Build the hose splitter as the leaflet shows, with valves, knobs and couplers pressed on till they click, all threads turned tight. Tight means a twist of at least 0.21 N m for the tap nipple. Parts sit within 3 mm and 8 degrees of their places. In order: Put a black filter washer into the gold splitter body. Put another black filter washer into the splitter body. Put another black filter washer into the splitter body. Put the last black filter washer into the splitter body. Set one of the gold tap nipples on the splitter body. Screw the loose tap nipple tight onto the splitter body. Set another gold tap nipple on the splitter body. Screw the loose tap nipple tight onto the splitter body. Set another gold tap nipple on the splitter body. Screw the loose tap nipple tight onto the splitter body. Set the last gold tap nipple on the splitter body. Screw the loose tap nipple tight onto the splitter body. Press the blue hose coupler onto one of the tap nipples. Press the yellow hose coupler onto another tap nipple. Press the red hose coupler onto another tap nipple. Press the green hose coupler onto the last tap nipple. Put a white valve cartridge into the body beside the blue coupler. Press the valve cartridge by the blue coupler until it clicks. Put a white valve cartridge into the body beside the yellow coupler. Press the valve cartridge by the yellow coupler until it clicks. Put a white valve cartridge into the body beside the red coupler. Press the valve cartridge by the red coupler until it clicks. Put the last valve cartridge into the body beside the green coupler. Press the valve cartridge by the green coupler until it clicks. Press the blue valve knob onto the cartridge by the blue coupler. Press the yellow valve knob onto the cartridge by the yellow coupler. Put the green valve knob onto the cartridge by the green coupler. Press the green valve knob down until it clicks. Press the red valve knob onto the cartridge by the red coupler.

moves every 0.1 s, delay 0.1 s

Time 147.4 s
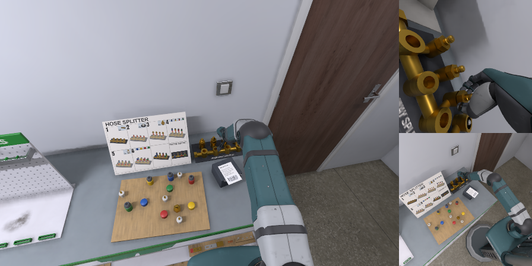C547 R539718442530593522456493590024t512531623i525569625m506572624e541607344

R503497501496514512500
R503497501496514512500
R503497501497514512500t511537481i496477492
R503497501498515512500
R503497501499515512500
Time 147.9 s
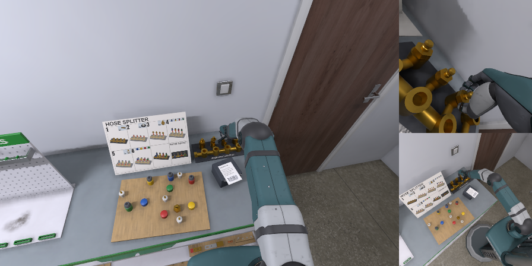C547 R540718442514599509481493598023t511532623i525569625m506571624e543608344

R503497501499515512500t514537481
R504498501500515512500
R504498500501515512500
R504498500502515512500
R504498500502515512500t518537481i494477492
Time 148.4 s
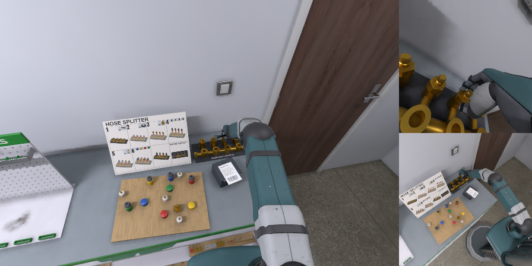C547 R540718442495600507508493599022t508533623i526569625m507571624e544608344

R505498499502515512500
R505498499503514512500
R505499499504514512500t521537480i495476491
R505499498505515513500
R506500498506515513500
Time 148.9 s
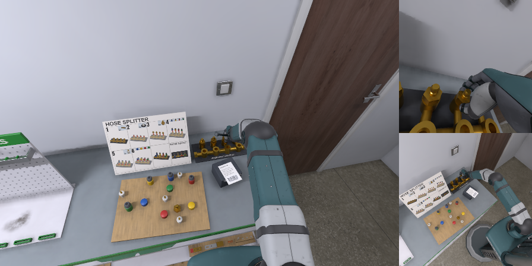C547 R539718442475596516535493594022t506533622i525569626m507571624e545607344

R506500498507514513500t524537480i495475490
R506500498508514514500
R507501498509514514500
R507501497509513514500
R507502498509511512500
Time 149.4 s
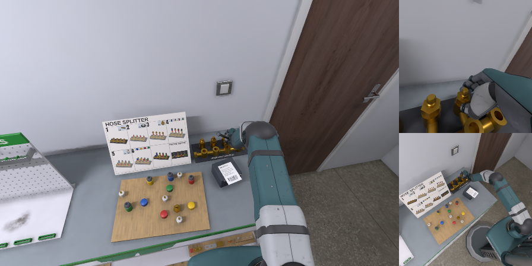C547 R539718442461586533554493584023t505534621i525571626m507572624e545607344

R507502498508509510500m498480493
R506504498507507509500i495472489
R506504500505506508500t514532484i497481493
R506504500503504505500
hold
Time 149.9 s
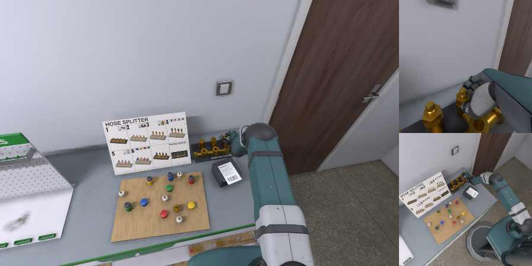C547 R539717442453574549565492575019t503537620i524567625m506573625e545609345

Rt517529487i496480493
hold
Rt513522491i497485495m500484494
Rt505508498i499495498m500494498
Rt500499500i500501500m500501500
Rt500497500i500504500m499503500
Rt501496500i500506500m499505500
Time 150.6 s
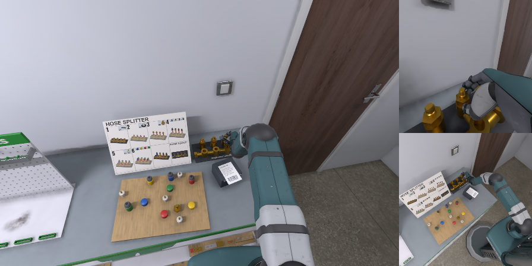C547 R540717442453572550567492574020t501536620i525567625m506574625e546610345

Rt507487503i499509500m500506500
Rt511484504i499508500m500501500
Rt513484504i499504500m500496500
Rt508494502i499499500m500495500
Rt503500501
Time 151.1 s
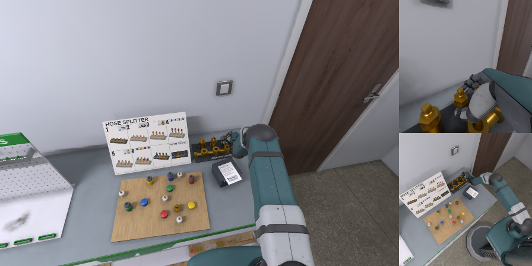C547 R541718442453572550567492574044t513518624i524577625m506576625e546610345

Ri500498500
R500500500t500502500
hold
R500497500t500499500i500501500m500502500
R500486500
R500471500
R498457497
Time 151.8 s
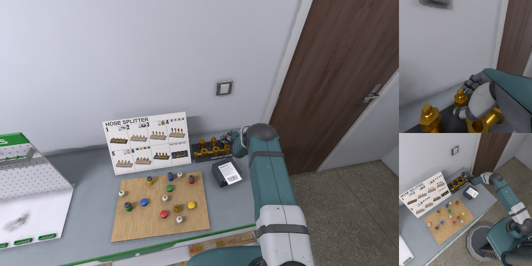C547 R541714442453573550567492574042t515519624i524575625m506576625e546605344

R495451493499498498500
R486458481498494494500
R478473469497490490500
R472490461497487488500
R471501459497486488500
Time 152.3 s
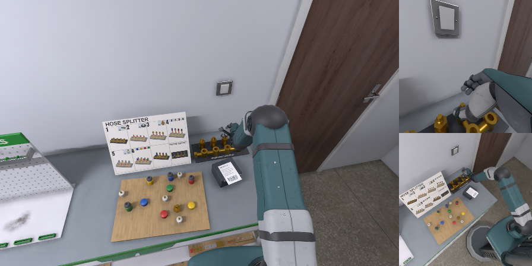C547 R536696434455577545561489579043t515518624i524575625m506576625e544586339

R470507459497486488500
R470508460497486488500
R470508460498485488500
R471507460498485488500
R472508461498485489500
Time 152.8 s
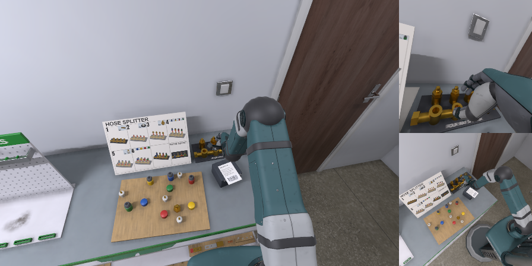C547 R522698413464588532536482591043t515518624i524575625m506576625e537578334

R472507462498485489500
R472507462499485490500
R473507463499485490500
R473507463499484490500
R474507464499484490500
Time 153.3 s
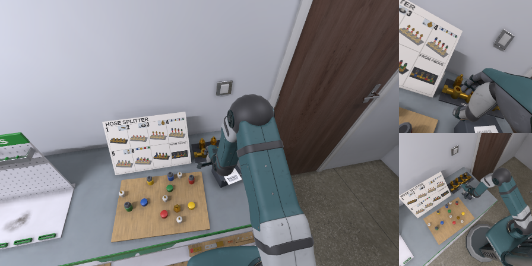C547 R510702393475594522507479598043t515518624i524575625m506576625e529574331

R474507464500484490500
R475507465500484491500
R475506466500484491500
R476506466500484491500
R476506466501484492500
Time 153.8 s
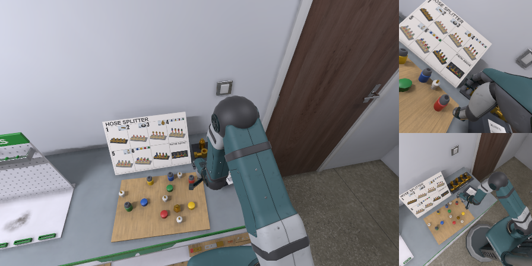C547 R497706372488598516472481594043t515518624i524575625m506576625e517573326

R477506467501484492500
R477506467501483492500
R477506467501483492500
R478506468502483492500
R479506468502483493500
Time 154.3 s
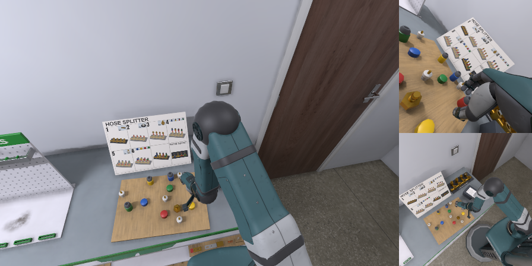C547 R486709356499599517443485581043t515518624i524575625m506576625e507573322

R479506469502484493500
R480506470502484493500
R483505475501486494500
R487503481501490496500
R492501489
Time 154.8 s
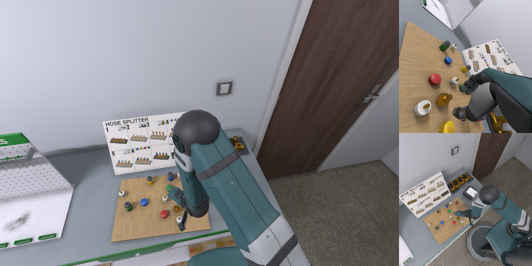C547 R477712343505598521423491563043t515518624i524575625m506576625e499574317

R497501495500498500500
R499500499
hold
hold
hold
hold
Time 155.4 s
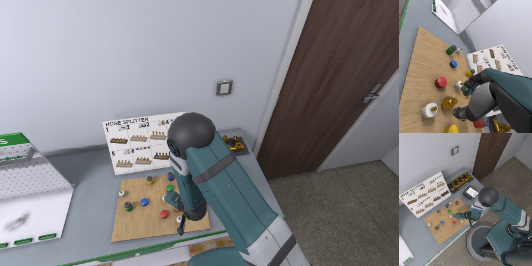C547 R475712340505598521420491559043t515518624i524575625m506576625e497574315

R499500500
hold
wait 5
R501508500
R501517500
R501525501
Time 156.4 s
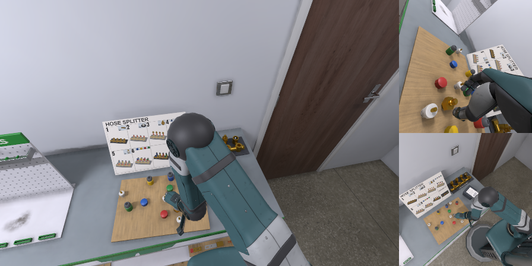C547 R475713340505598521420491559043t515518624i524575625m506576625e497576316

R502527500
R502523500
R501516500
R500508500
R500503500
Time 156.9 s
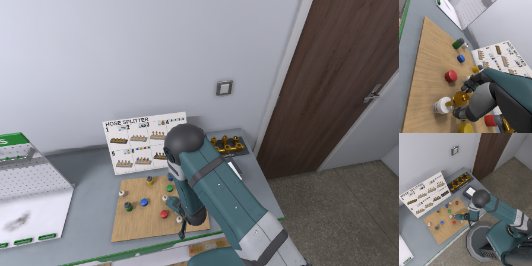C547 R476725340506598521420492559043t515518624i524575625m506576625e493587321

hold
hold
Rt500505500i500496500m500495500
hold
Rt500505500i500496500m500495500
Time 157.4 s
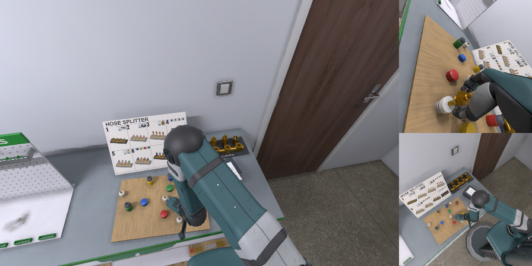C547 R476726340506597522420491559038t515521624i524573625m506574625e493588321

Rt500504500i500496500m500495500
Rt500504500i500496500m500495500
Rt500504500i500496500m500501500
Rt500501500i500501500m500499500
Rt501516495i499494498m500492497
Rt503528490i498487496m500485495
